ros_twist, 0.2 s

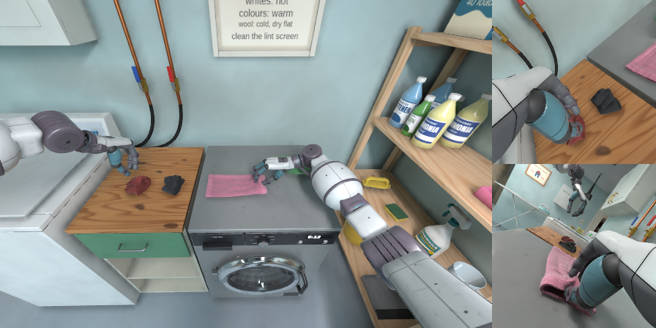R 787 -67 889, -1 55 -84, 0 84 55, 20, tips 22 38 153, 29 79 154, 6 78 154. L 692 431 1047, 1 0 -100, -99 17 -1, 14, tips 21 -41 153, 29 -76 155, 6 -76 155. Base. Head 0 40. Camera 161 1 1516, 76 0 -64, 0 -100 0

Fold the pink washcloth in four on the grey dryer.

right_twist: {linear: {x: 0.000, y: -0.058, z: 0.004}, angular: {x: 0.00, y: 0.00, z: 0.00}}
right_gripper: {position: 0.015}
right_thumb: {thumb_x: 0.005, thumb_y: 0.025, thumb_z: -0.006}
right_index: {index_x: 0.001, index_y: -0.013, index_z: 0.000}
right_middle: {middle_x: -0.003, middle_y: -0.007, middle_z: -0.002}
left_twist: {linear: {x: 0.000, y: 0.000, z: 0.000}, angular: {x: 0.00, y: 0.00, z: 0.00}}
left_gripper: {position: 0.014}
left_thumb: {thumb_x: 0.000, thumb_y: 0.000, thumb_z: 0.000}
left_index: {index_x: 0.000, index_y: 0.000, index_z: 0.000}
left_middle: {middle_x: 0.000, middle_y: 0.000, middle_z: 0.000}
cmd_vel: {linear: {x: 0.000, y: 0.000}, angular: {z: 0.00}}
head: {pan: 0.00, tilt: 0.00}
